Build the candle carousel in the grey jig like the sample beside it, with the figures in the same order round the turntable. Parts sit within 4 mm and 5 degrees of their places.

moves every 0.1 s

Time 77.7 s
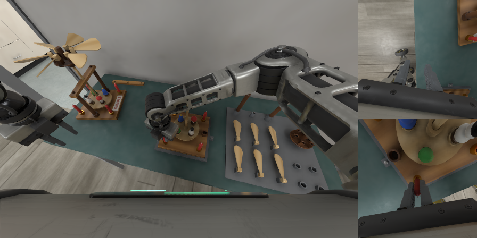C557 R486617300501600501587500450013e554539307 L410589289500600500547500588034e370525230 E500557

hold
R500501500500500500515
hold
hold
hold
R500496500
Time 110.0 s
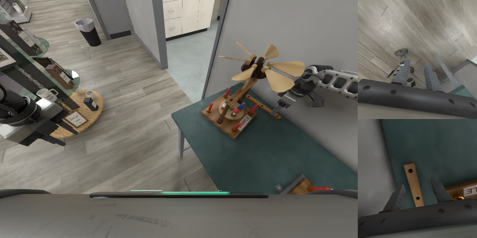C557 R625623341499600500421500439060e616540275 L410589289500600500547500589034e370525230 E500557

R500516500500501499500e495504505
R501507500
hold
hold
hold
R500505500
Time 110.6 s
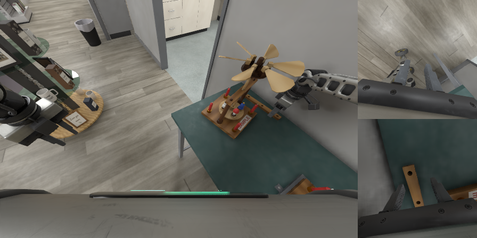C557 R625626341500600500421500439060e614541277 L410589289500600500546500589034e370525230 E500557

R500511500500501500500
R501513499
R501511500
R500506500500500501500
hold
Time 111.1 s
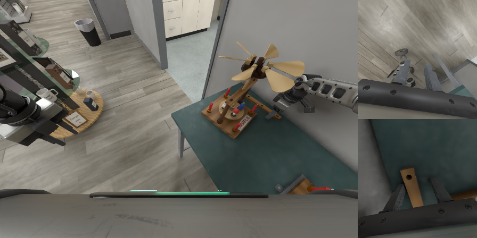C557 R625631341500600500420500440060e612544278 L410589289500600500546500589034e370525230 E500557

hold
R500500500500500500460
R500500500500500500460
R500500500500500500460
R500500500500500500474
R500499500
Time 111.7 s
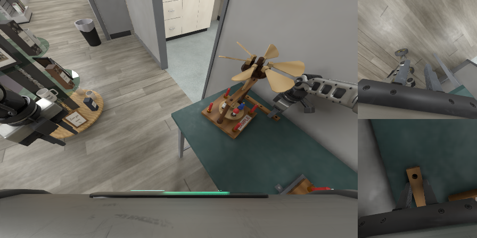C557 R625631341499600500420499440025e612544278 L410589289500600500546500589034e370525230 E500557

R500494500
R500488498
R500480493
R500473486
R501464480
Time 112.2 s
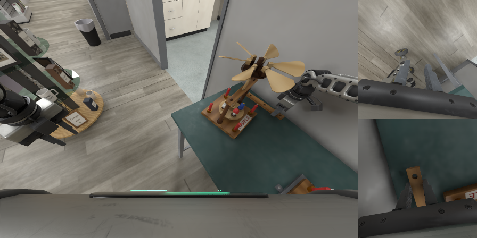C557 R625623338500600500420500440025e617539273 L410589289500600500546500589034e370525230 E500557

R500458476500500500500
R500455474
R500455474
R500456475
R499456475
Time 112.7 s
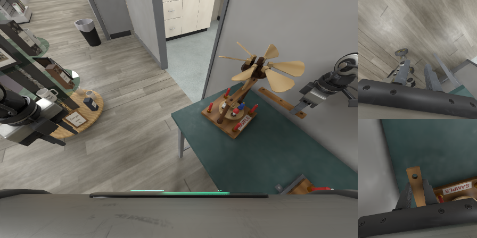C557 R625600325500600501420500440025e627528254 L410589289500600500546500589034e370525230 E500557

R499456475
R500457475
R500463479
R500470483
R500479489
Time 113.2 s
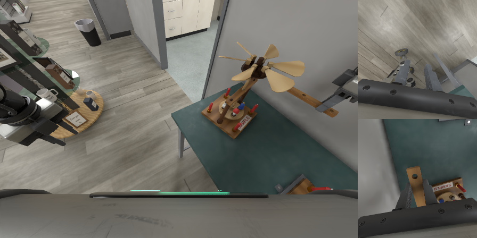C557 R625580313500600500420500440025e630525241 L410589289500600500547500589034e370525230 E500557

R500487493
R500494497
hold
hold
B499500501
B494500503
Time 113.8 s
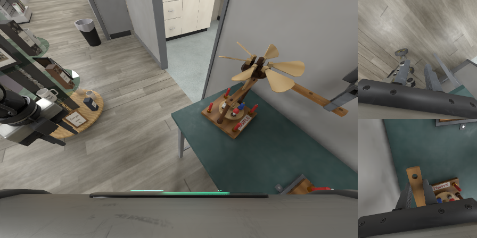C557 R625576311500600500420500440025e630525239 L410589289500600500547500589034e370525230 E500557

B485500509
B475500515
B464499522
R499499499 B455499527
B447498532
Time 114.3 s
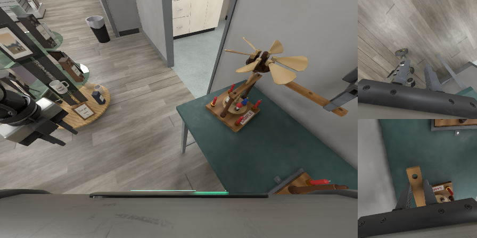C557 R625576311500600500420500440025e630525239 L410589289500600500546500589034e370525230 E500557

B441498535
R500500500 L500500499 B436498539
B433498541
L499500499 B431497542
B431497541
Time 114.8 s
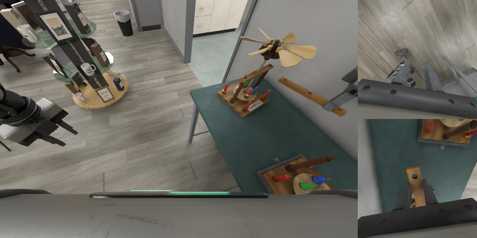C557 R625576311500600500420500440025e630525239 L410589289500600500547500589034e370525230 E500557

B433497541
B437498539
B442498536
B449499531
B456499526
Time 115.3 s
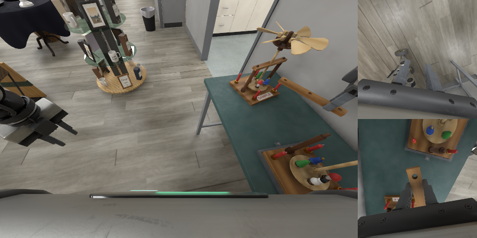C557 R625576311500600500420500440025e630525240 L410589289500600501547499589034e370525230 E500557

L501500501 B465499521
B475499515
R501500500 L501500502 B486500509
B496500502
B502500495
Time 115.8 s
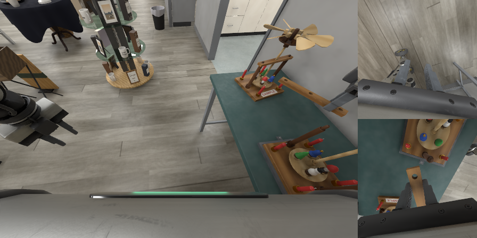C557 R625576311500600500420500440025e630525239 L410589289500600501547499589034e370525230 E500557

R500501501 B504500487
B504500480
B505500473
B507500466
R501500500 B508500459
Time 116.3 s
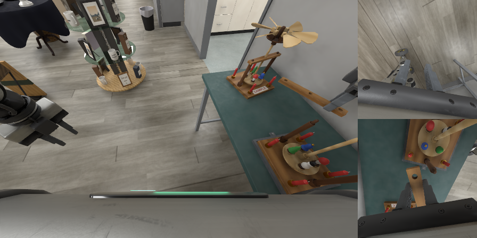C557 R625576311500600500420500440025e630525239 L410589289500600500547500589034e370525230 E500557

L501500501 B510500453
R501500499 B511499447
B513499441
B514499436
B515499431
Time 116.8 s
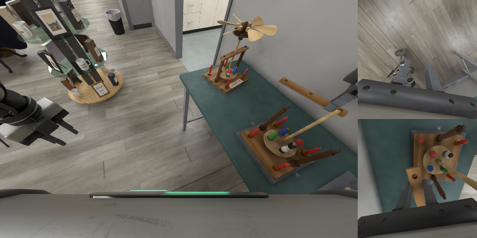C557 R625576311500600500420500440025e630525239 L410589290500600500546500589034e370525230 E500557

B515499427
R500500499 B516499423
B517499420
B518499418
L500500501 B518498416
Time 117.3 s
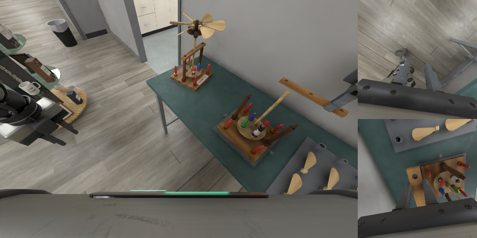C557 R625576311500600500420500440025e630525239 L410589290500600500547500589034e370525230 E500557

B518498415
R501500500 B518498414
B518499414
B518499415
B518499416
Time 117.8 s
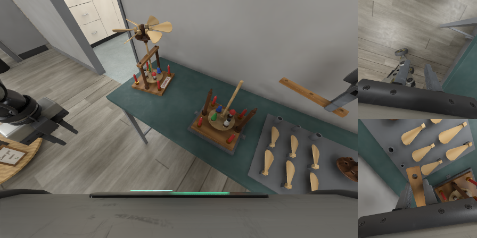C557 R626576311500600500420500440025e630525239 L410589290500600500547500589034e370525231 E500557

B518499418
B517499421
B516499425
B515499429
B514499433
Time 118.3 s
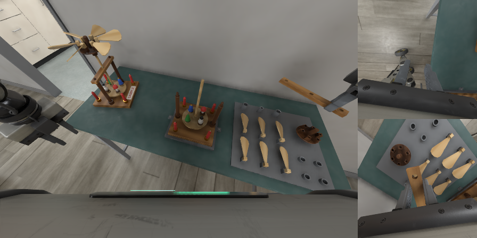C557 R626576311500600500420500440025e630525239 L410589290500600500546500589034e370525231 E500557

B514499437
L500500499 B513499443
B511499449
R499500500 B509500455
R499499500 B508500461
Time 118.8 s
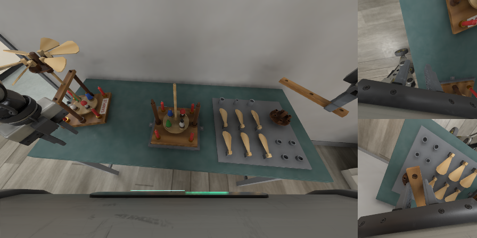C557 R625576311500600500420500440025e630525239 L410589290500600500546500589034e370525230 E500557

B507500468
B505500476
R500500501 B504500483
R499500501 L499500499 B502500490
L499500499
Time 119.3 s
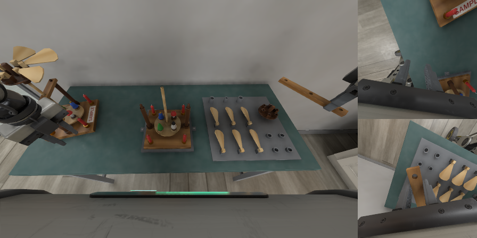C557 R625576311500600500420500440025e630525239 L410589289500600500546500589034e370525230 E500557

hold
hold
hold
hold
R493499500500498500500
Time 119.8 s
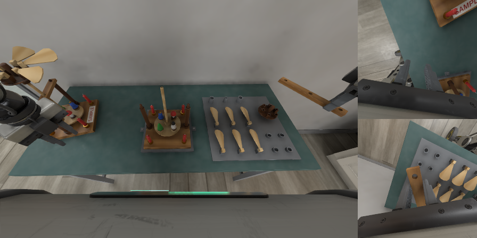C557 R625576311500600500420500440025e630525239 L410589289500600500546500589034e370525230 E500557

R484497501500496500500
R469494502500493500500
R458492503500491500500
R450491504500489500500
R448491504500488501500
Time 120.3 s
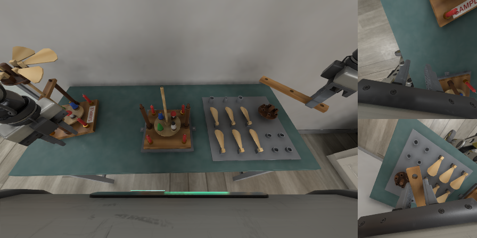C557 R605573313500600500430500428025e629525244 L410589289500600500546500589034e370525230 E500557

R447491504500488501500
R447491504500488501500
R447490504500488500500
R447489504500488500500e488495534
R447490504500488501500e485493537
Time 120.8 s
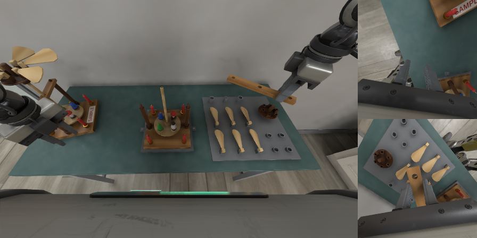C557 R577567315500600500448500415025e625524260 L410589289500600500546500589034e370525230 E500557

R447490504500488501500e482494538
R447490504500488501500e477492540
R447489505500489500500
R447489505500489501500
R447491504500488501500
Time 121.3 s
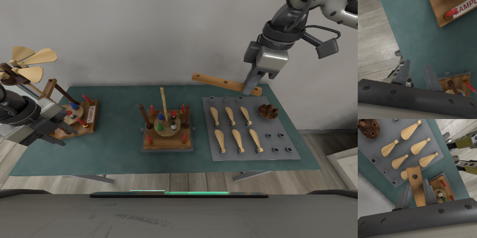C557 R548562317500600500468500405025e613520281 L410589289500600500547500589034e370525230 E500557

R448492503500488501500
R447492503500488501500
R446492504500488501500
R447493504501488500500
R448493503501488500500
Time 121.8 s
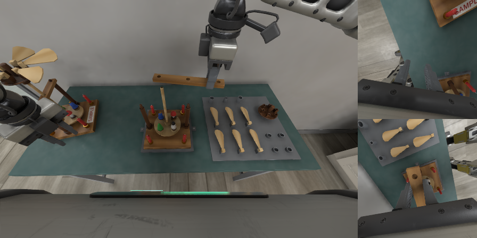C557 R520558319500600500490500401025e591516298 L410589289500600500546500589034e370525230 E500557

R450494503500489501500
R458498502500491501500
R468502502501493501500
R482507501501496501500
R493509500500498500500
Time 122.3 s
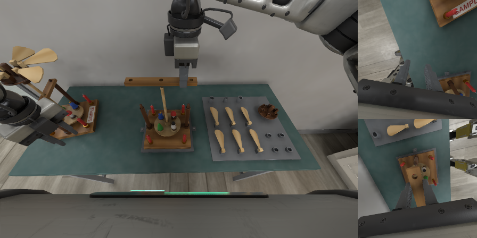C557 R503559320499600500502500400025e574515305 L410589289500600500547500589034e370525230 E500557

R499507500
hold
hold
hold
R500502501
R500505501
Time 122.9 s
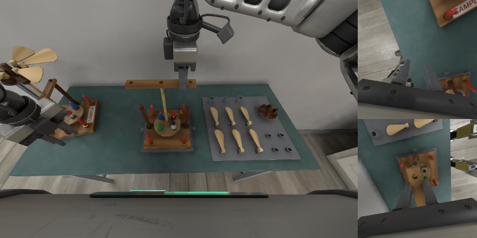C557 R503561320499600500503500400025e573517305 L410589289500600500546500589034e370525230 E500557

R500507500499500501500
R500507500
R500505500
R500504500e499498500
hold
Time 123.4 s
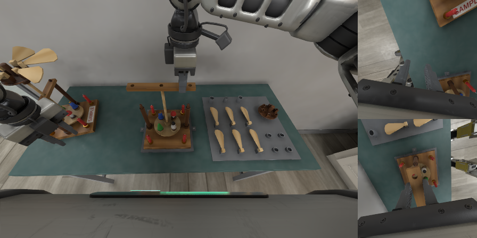C557 R503564320499600499503499400025e573518305 L410589289500600500546500589034e370525230 E500557

hold
hold
R500506500
R500514500
R501524500
R501530500
